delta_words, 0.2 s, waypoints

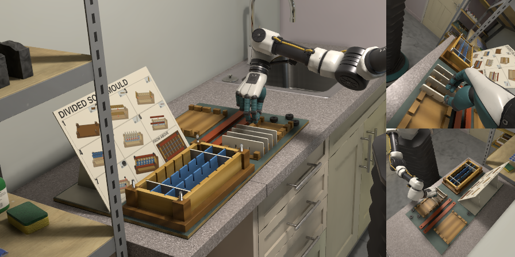R 150 719 1751, -2 100 -4, -51 -4 -86, 13, tips 15 33 124, 23 61 125, 7 61 125, -10 40 66, -21 39 60. Base. Camera 815, -2 39 92, 100 6 0

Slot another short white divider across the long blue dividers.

R right 2 down 5 away 3 tipaway 0 open 1t500500500i500500500m500500500r500500500l500500500 B500500500
